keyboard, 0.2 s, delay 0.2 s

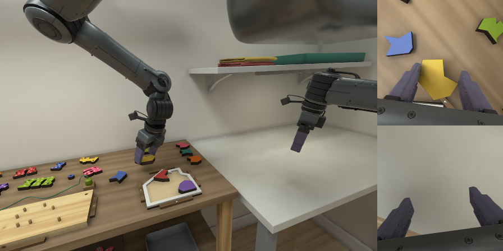R 383 266 607, -17 98 11, 57 0 82, 94. L -174 300 618, -37 90 23, 53 0 85, 64. Base. Camera 365, -1 29 96, 100 4 0

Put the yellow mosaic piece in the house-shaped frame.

L> d10 r1 s20 e15 x10
